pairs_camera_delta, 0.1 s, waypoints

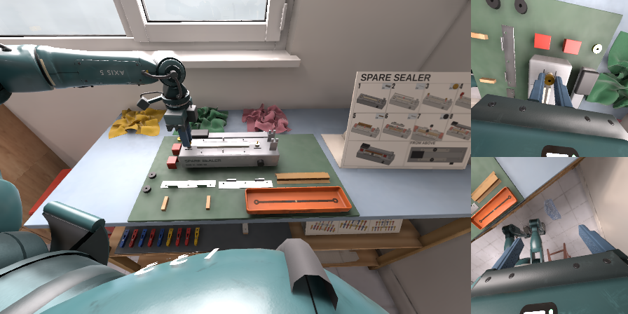R 419 19 169, -1 71 71, 95 22 -21, 110. L -153 -54 534, 0 70 71, 4 -71 70, 20. Base. Head 18 45. Camera 438, 0 -71 -71

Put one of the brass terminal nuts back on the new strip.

R: position x=-1 y=+0 z=+0 rotation rx=+0.0 ry=+0.2 rz=-0.1 | L: position x=+0 y=+0 z=+0 rotation rx=-0.5 ry=+19.8 rz=+19.8 grip=-20 | base forward=+0 left=+0 turn_left=+0.0 | head pan=-0.8 tilt=-0.6
